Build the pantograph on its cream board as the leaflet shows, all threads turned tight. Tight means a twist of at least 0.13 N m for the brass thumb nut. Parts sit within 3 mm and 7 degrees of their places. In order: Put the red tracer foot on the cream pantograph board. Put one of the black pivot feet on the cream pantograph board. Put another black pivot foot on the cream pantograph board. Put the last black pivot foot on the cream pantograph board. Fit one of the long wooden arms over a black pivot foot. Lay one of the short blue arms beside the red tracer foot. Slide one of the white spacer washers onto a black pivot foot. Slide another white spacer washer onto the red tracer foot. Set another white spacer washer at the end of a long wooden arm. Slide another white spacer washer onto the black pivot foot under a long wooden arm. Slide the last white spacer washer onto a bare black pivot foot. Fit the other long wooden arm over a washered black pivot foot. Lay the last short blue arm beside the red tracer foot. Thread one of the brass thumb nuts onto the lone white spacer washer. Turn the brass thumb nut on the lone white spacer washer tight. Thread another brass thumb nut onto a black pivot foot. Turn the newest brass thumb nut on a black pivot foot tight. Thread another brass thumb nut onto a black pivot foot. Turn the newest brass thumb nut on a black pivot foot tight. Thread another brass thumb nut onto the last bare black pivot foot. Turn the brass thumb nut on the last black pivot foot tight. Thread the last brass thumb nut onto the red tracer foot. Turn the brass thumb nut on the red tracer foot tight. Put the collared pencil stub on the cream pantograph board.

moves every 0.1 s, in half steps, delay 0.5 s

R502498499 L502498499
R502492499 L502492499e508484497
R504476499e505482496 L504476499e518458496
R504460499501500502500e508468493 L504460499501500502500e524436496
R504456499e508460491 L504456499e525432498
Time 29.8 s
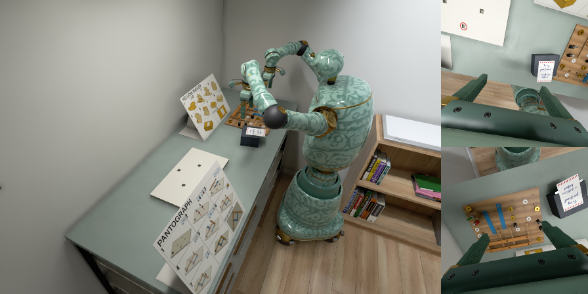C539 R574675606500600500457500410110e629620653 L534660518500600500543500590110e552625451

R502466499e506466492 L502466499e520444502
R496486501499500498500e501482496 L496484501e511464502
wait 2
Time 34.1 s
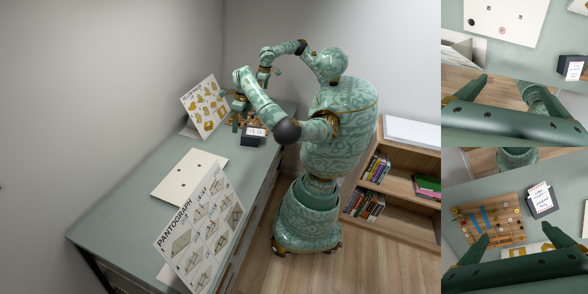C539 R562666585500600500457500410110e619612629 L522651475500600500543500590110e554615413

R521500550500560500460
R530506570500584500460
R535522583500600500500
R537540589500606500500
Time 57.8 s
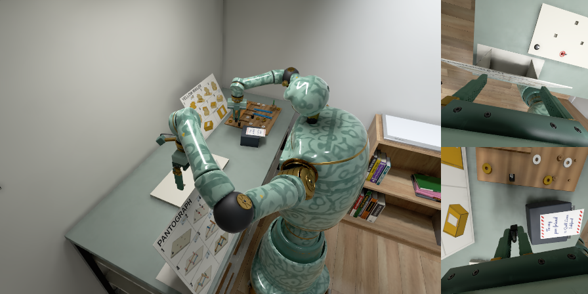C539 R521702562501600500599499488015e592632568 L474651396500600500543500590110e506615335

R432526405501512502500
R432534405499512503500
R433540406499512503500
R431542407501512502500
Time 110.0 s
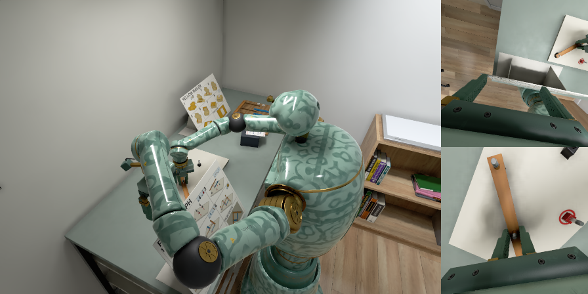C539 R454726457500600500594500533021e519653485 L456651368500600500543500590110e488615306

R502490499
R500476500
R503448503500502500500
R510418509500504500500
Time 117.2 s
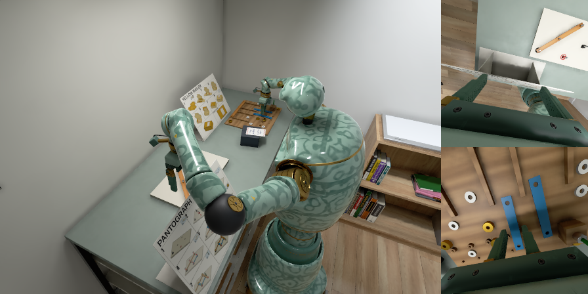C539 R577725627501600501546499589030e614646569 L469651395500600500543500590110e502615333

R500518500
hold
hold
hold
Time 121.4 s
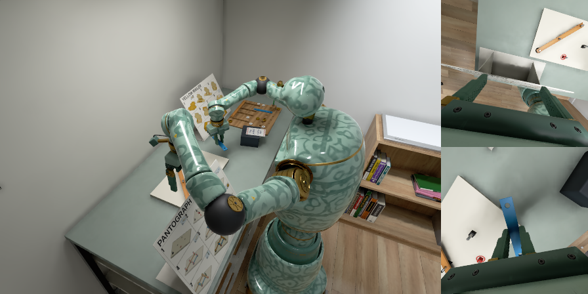C539 R495707509509600504588491547021e548638543 L469651395500600500543500590110e502615333

R471548459501506502500
R485536482
R495518497
R499506503500500500500
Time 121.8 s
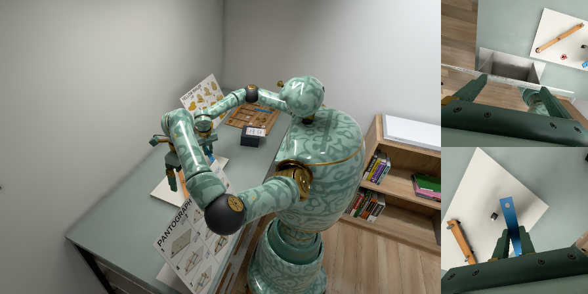C539 R481709488510599504592489537021e535642522 L469651395500600500543500590110e502615333

hold
hold
hold
R503504501
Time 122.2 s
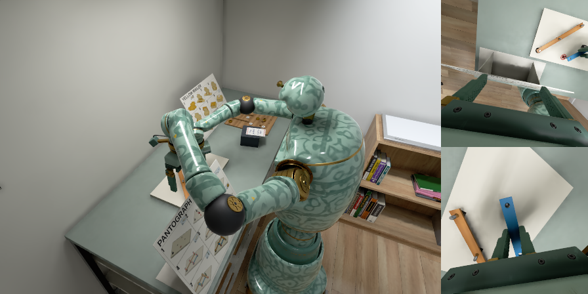C539 R476718480510599504594489534021e532648514 L469651395500600500543500590110e502615333

R504510501500502500500
R504512501
R502512499
R500510500
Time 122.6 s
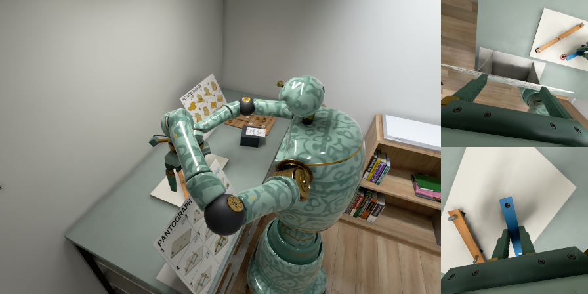C539 R476718481510599504594489534021e532648514 L469651395500600500543500590110e502615333

R497510499
R497510499
R500510500
R502506499
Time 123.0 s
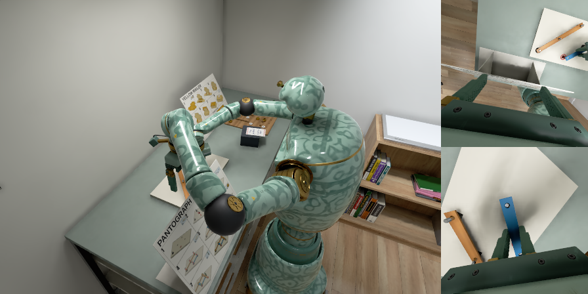C539 R476721481510599504594489533021e532649514 L469651395500600500543500590110e502615333

R502506499
hold
hold
hold
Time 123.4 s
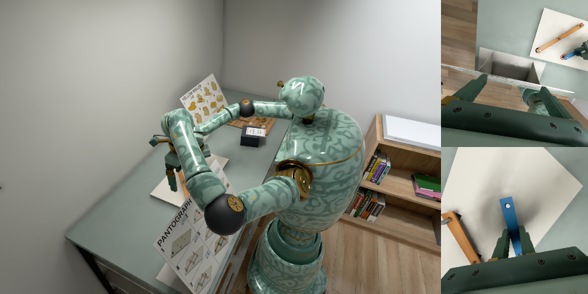C539 R476723481510599504594489533021e531651513 L469651395500600500543500590110e502615333

hold
R503506501499500509500
R503512501495500516500
R503512501492500515500
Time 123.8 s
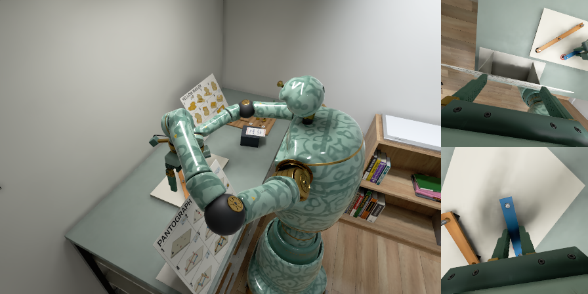C539 R476724481510599504594489533021e531651513 L469651395500600500543500590110e502615333

R502506499495500510500
R501504497
hold
hold
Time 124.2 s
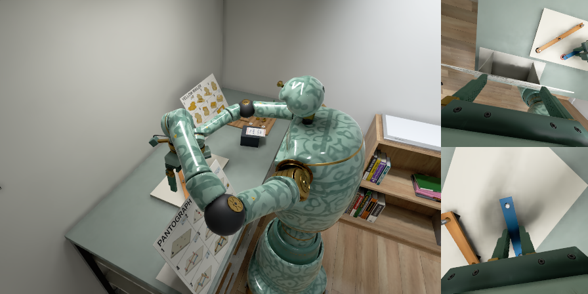C539 R476725481504600503594495533021e533652517 L469651395500600500543500590110e502615333

hold
R502500499498500501510
R502500499498500501509
hold
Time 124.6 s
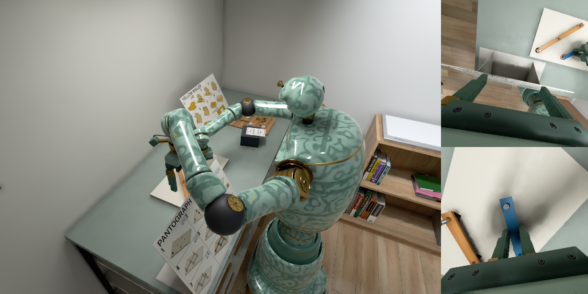C539 R476726480500600501594500533021e534653520 L469651395500600500543500590110e502615333

hold
R500492500
R501478502
R506452511
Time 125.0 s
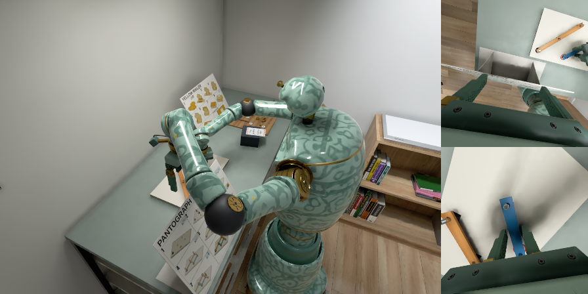C539 R476726480499600500594500533030e534653521 L469651395500600500543500590110e502615333

R515424527
R527416550
R541426577
R551452597
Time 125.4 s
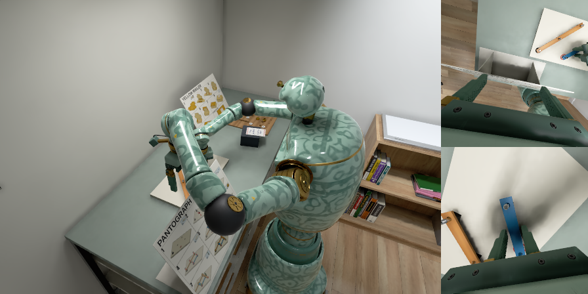C539 R476725481499600500594501533030e534652521 L469651395500600500543500590110e502615333

R556476606
R559494607
R557500607
R557500607
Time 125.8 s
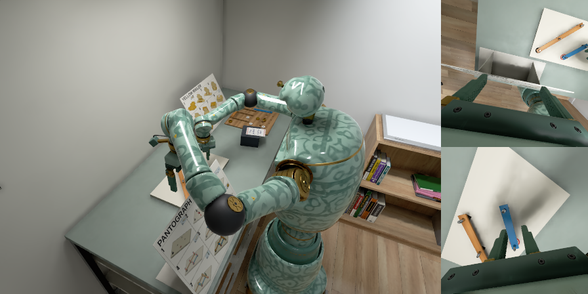C539 R481709490499600500594501533030e540642532 L469651395500600500543500590110e502615333

R558500609
R560500609
R558500605
R556498606
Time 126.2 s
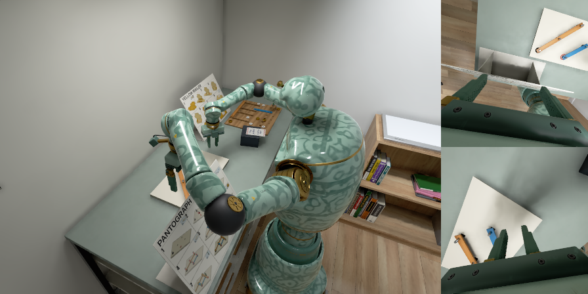C539 R492706512499600500594501533030e554639549 L469651395500600500543500590110e502615333

R556500606
R557500607
R557498607
R556502606
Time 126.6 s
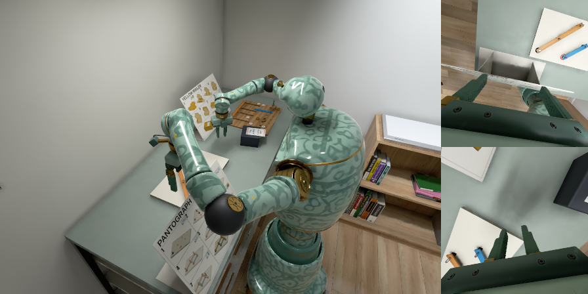C539 R504706535499600500594501533030e572638561 L469651395500600500543500590110e502615333

R556508606e554496511
R557516607e551500508
R555524608502500499500
R556534606
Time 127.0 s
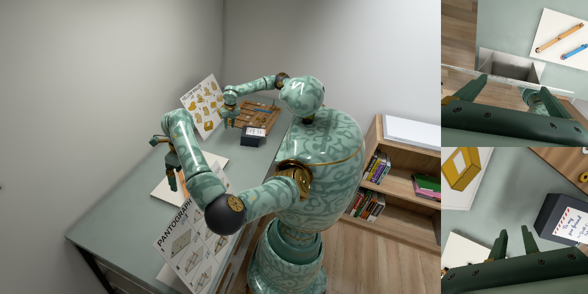C539 R516706557500600500594500533030e587639567 L469651395500600500543500590110e502615333

R556540604
R556542606
R556542606
R553540602
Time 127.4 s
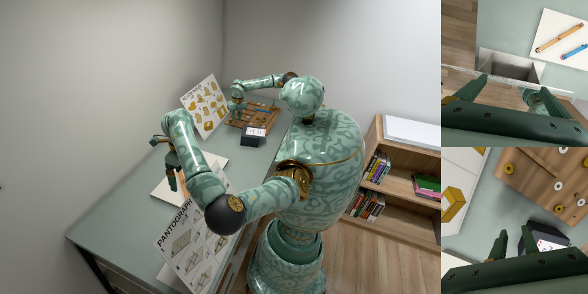C539 R528710580500600500594500533030e598640569 L469651395500600500543500590110e502615333

R549536597
R542528581
R529520556
R514510529
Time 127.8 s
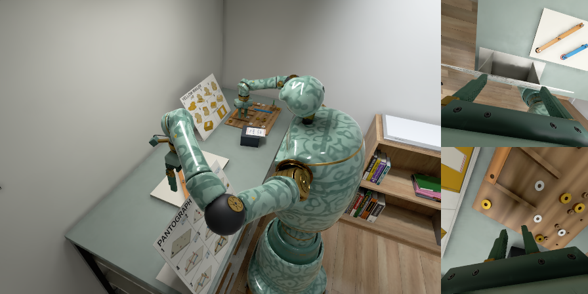C539 R540718602500600500594499533030e602644569 L469651395500600500543500590110e502615333

R504504511
hold
hold
hold
